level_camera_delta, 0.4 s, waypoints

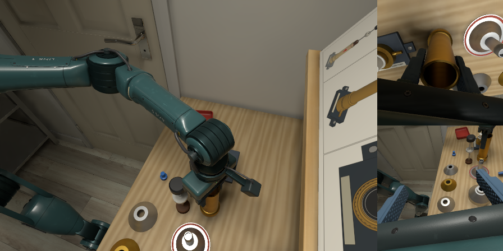R -234 310 -110, 10 41 91, 100 -3 -9, 110. L 14 492 200, 0 100 -1, -74 0 -68, 45. Base. Camera 591, -6 77 64, 100 7 0

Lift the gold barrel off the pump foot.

R499500500 L500502500500500500489 B500500500
